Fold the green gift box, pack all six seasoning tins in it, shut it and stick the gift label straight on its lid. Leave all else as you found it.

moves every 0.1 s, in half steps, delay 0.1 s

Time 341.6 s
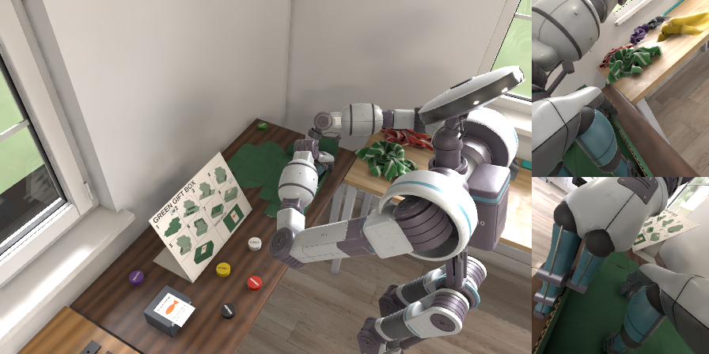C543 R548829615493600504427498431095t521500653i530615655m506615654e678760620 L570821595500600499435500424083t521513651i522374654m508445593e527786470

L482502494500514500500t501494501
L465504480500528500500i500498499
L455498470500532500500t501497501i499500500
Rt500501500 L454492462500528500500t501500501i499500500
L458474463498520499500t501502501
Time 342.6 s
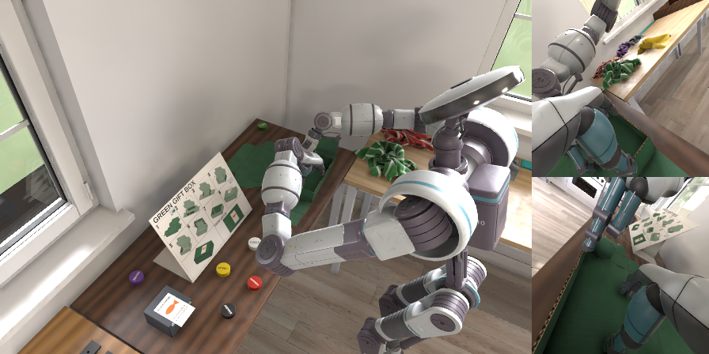C543 R548829615493600504427498431095t521500653i530615654m506615654e678760620 L553809578502600504421504438065t522497654i522377655m508445593e516779458

L421512439510466487500t500492500i500509500
L420512440513464487500t500492497i500509500
L420516440511466489500t501490490i500510500
L421520439511468489500t501491487i500511495
L431536442509474492500t500498495i501511489
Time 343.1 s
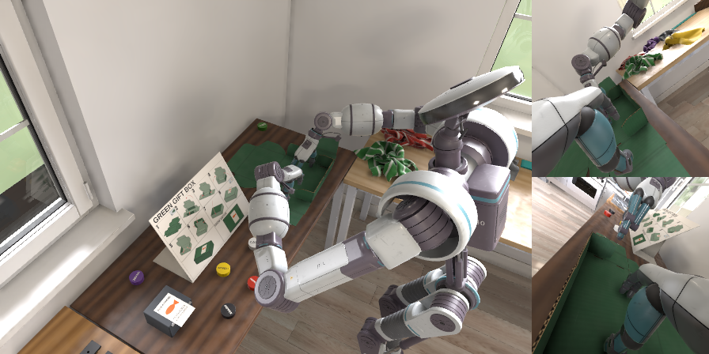C543 R548829615493600504427498431095t521499653i530614654m506615654e678760620 L531811560510598518448521417040t523481645i522396653m508445593e517784422

L444554444506482495500t500500498i501506492e516504414
L460566454502490497500t500500497i501503492
L473570466t500497495i501502495
L485564483t499499497i500501497
L494552495t500500499
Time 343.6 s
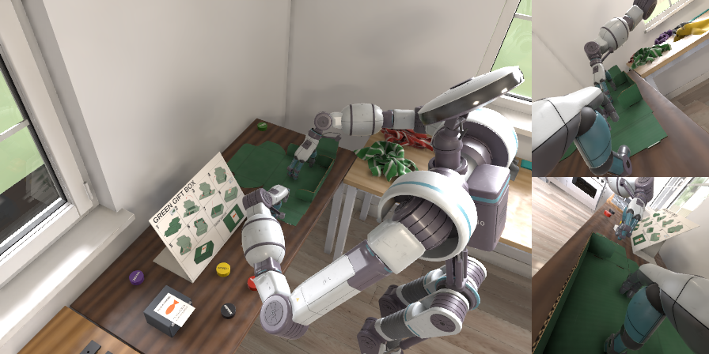C543 R548829615493600504427498431096t521499653i530614654m506615654e678760620 L522827548511597522456524414035t523480639i523404641m508445593e521786407

L498538503
L499528504t501500500
L498518503
hold
Lt500501501
hold
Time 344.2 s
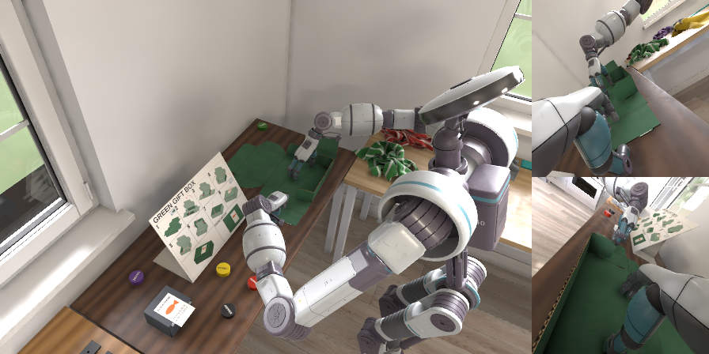C543 R548829615493600504427498431096t521499653i530614654m506615654e678760620 L521832548511597521456524414034t523479639i523404641m508445593e523787407

hold
L499506504
L499506507t500502502
L503508512t500502502
L505508516
L507510520
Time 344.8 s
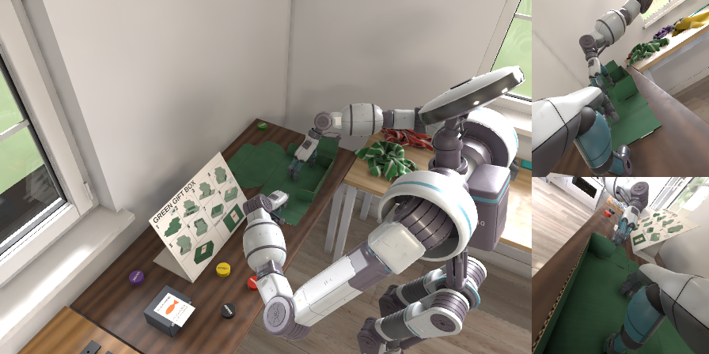C543 R548829615493600504427498431096t521499653i530614654m506615654e678760620 L522832549511597521456524414036t523481640i523404641m508445593e523788408

L507510520t500501501
hold
Lt500500501
hold
Lt500499500
L501510508
L503508512
L505504514t501498500
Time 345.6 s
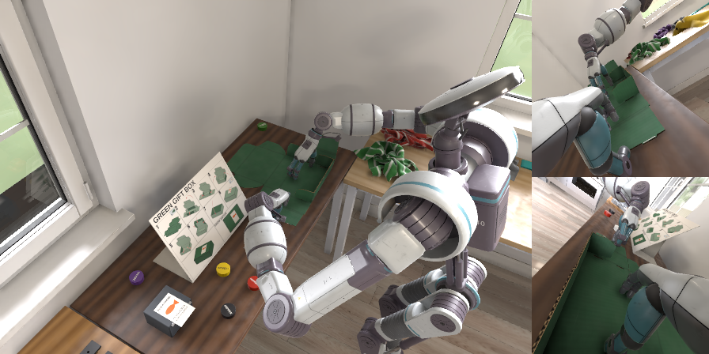C543 R548829615493600504427498431096t521499653i530614654m506615654e678760620 L523831551510597520456523413037t523482640i523404641m508445593e523788410

L505504514
hold
Lt500495499
L504508511
Lt500494498
R502536504 L504504508504500498500
L504498505505500496500t500493498
L504490505511500493500
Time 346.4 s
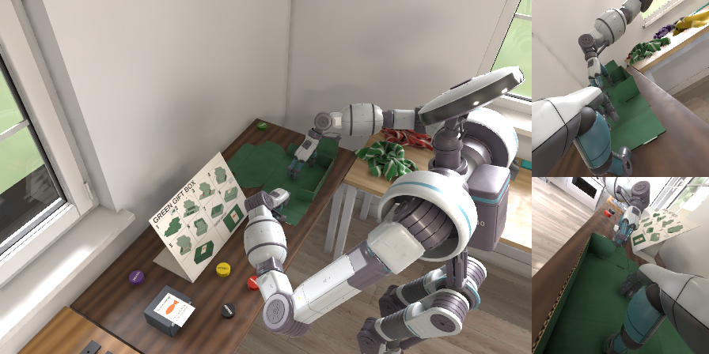C543 R548829615493600504427497431096t521499653i530614655m506615654e678760620 L523831552510597521456523414037t523482641i523404641m508445593e523788410

L501482506516500489500t501493497
L501480506521500489500
L501480508523500487500
L503488510515500491500
hold
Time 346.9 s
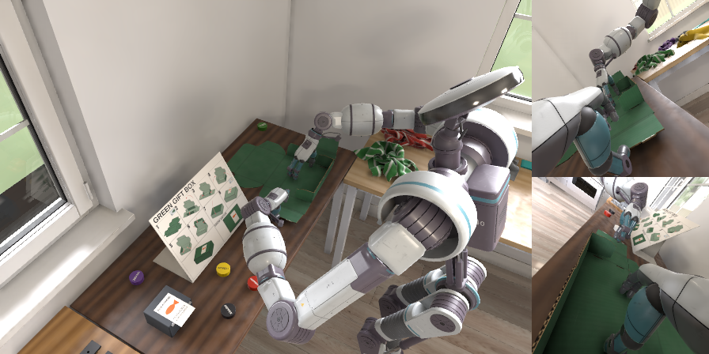C543 R548829615493600504427498431096t521499653i530614654m506615654e678760620 L523826551517592534457538418035t523480640i523404641m508445593e526790405

hold
L503506510
L504502511502498497500
L506488515506500495500
L508470522511500493500t500496500
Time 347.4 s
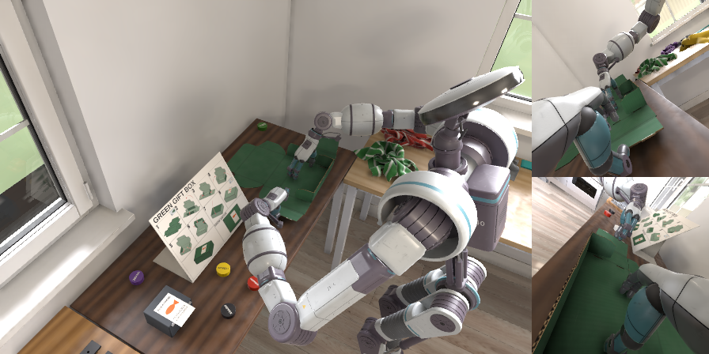C543 R548829615493600504427498431096t521499653i530614654m506615654e678760620 L523823552519591538458542420034t523479639i523404641m508445593e527791405

L514464531509500495500t501497500
L518466539
L522476547502500497500
L522490547
L515518537t501498501
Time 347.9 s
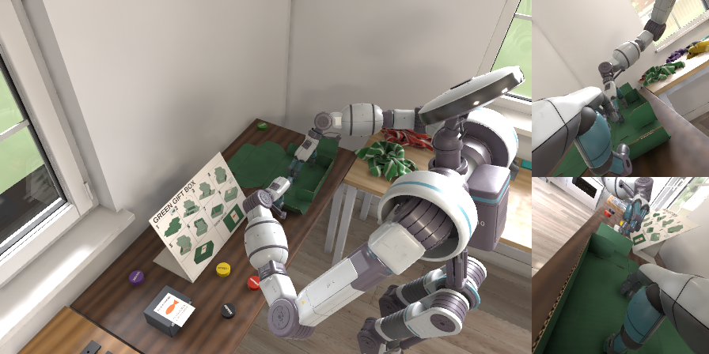C543 R548829615493600504427498431096t521499653i530614654m506615654e678760620 L527815559521589541459546421033t523478638i523404641m508445593e526791409

L509542525
L505542516t500500501e510512510
L505526516500500500500t500500501
L507496520495500504500t500500501
L511472529489500504500t500500501
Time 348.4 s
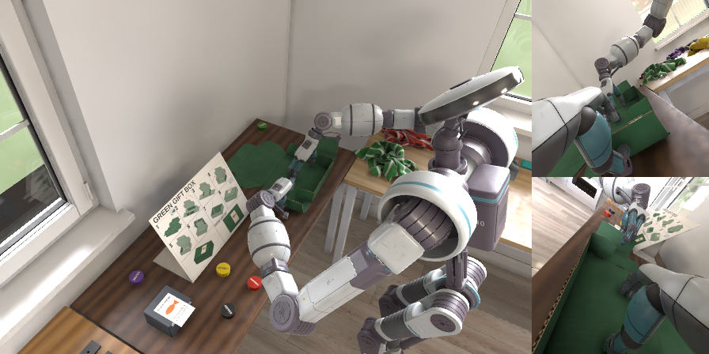C543 R548829615493600504427498431096t521499653i530614654m506615654e678760620 L530821564521589541459546421034t523479640i523404641m508445593e528794414

L515458537484500508500
L518462542480500510500t500499500
L520466546479500511500t500498499
L522472550480500510500t499497499
L522480553484500508500
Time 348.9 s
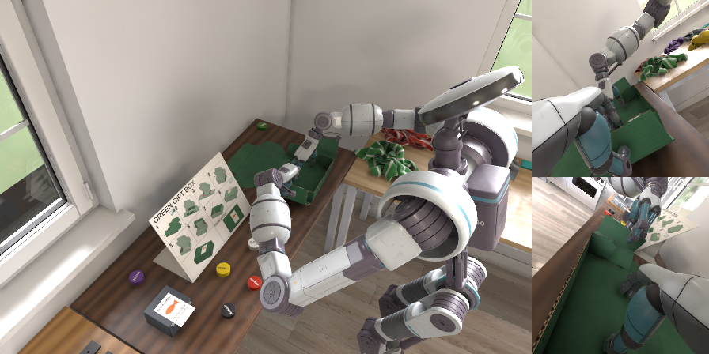C543 R548829615493600504427498431096t521499653i530615654m506615654e678760620 L534811573513596525456528414035t523480640i523404641m508445593e519787430

L524488554489500504500
L522492550493500502500
L517494543496500502500
L509498527
L498502509
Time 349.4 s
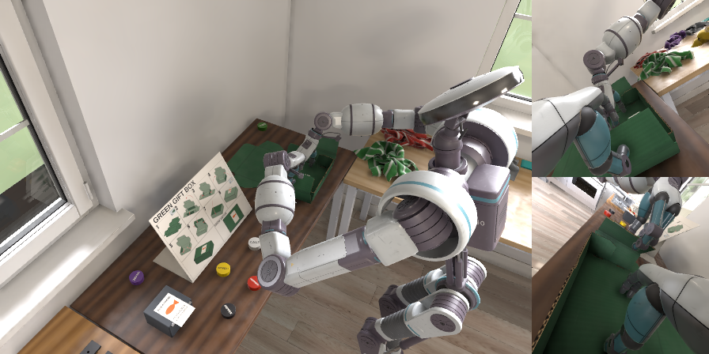C543 R548829615493600504427498431095t521499653i530615654m506615654e678760620 L540807584510598519456521413034t522479640i523404641m508445593e518785443

L483502487504500498500
L467500467508500496500t500501500
L454504455515500491500
L444508452521500489500
L437518457524500486500
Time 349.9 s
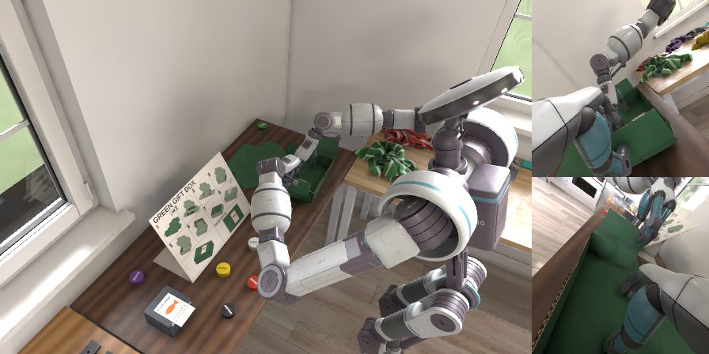C543 R548829615493600504427498431095t521500653i530615654m506616654e678760620 L533807576513595527456530415035t522480640i523404641m508445593e518786435

L434524464523500487500t501500500
R500534503 L432532473515500491500
L431536485
L435534503489500504500
L443532519475500513500
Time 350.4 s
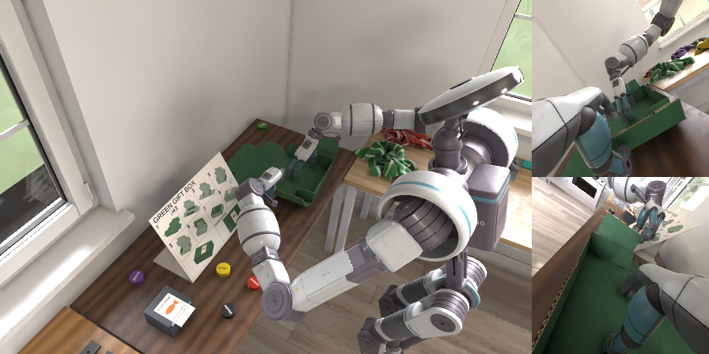C543 R548829615493600504427498431096t521499653i530615654m506616654e678760620 L517813568520590539459544420035t523480639i523404641m508445593e522789422

L447530530467500517500
L453536532468498516500
R503536502 L472546536479498511500
L495556539488500506500
L504554528495500504500
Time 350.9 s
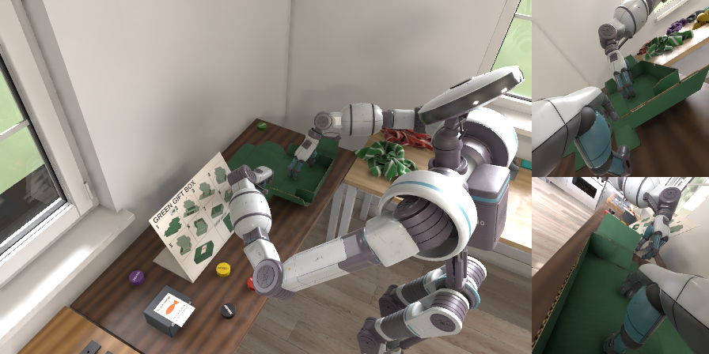C543 R548829615493600504427498431096t521499653i530615654m506616654e678760620 L506823575509598517455519413035t523480639i523404641m508445593e514782436

L500546513e507506508
L498536503
L498526503
L499516504
hold
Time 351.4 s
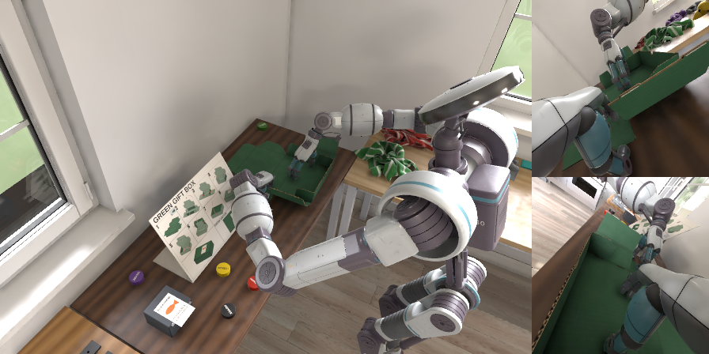C543 R548829615493600504427498431096t521499653i530615654m506616654e678760620 L507832577508598516455518412035t523480639i523404641m508445593e516783441

R500536503 L498506503
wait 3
L496508505t500501501
L495510506
L495510506
hold
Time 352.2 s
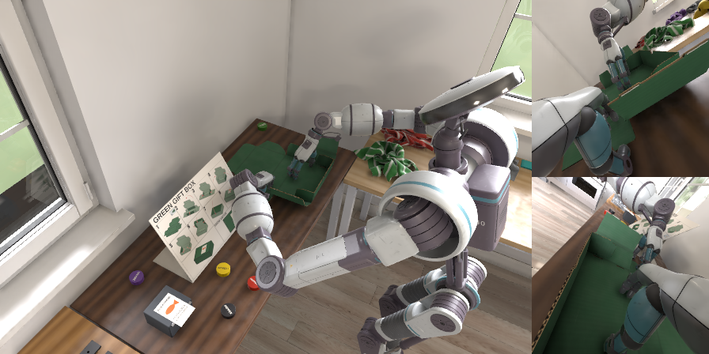C543 R548829615493600504427498431096t521499653i530615654m506616654e678760620 L506832577508599515455517412035t524480639i523404641m508445593e516783441

hold
L497508508t499501501
L498508509
L502508514
L504508518t499501501
L505508519
